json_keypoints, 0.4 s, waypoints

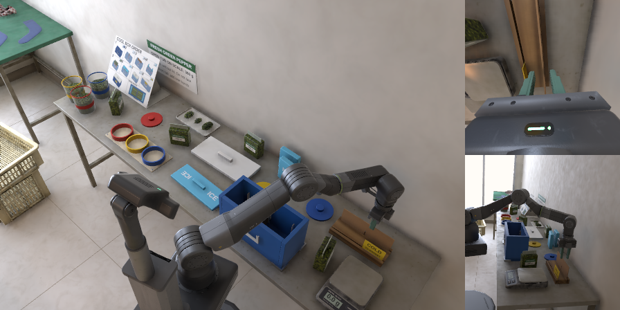R 545 -560 933, 0 0 -100, 96 -29 0, 30. Base. Camera -535 -455 2261, 63 31 -71, 44 -90 0
{"arm": {"points": [545.6, -560.1, 1052.6, 521.0, -552.8, 932.7, 569.3, -567.3, 932.5]}, "base": [0.0, 0.0, 0.000]}

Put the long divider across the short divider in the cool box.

{"arm": {"points": [546.3, -559.3, 1019.6, 536.6, -556.3, 899.6, 556.3, -562.0, 899.6]}, "base": [-0.2, 0.0, 0.000]}
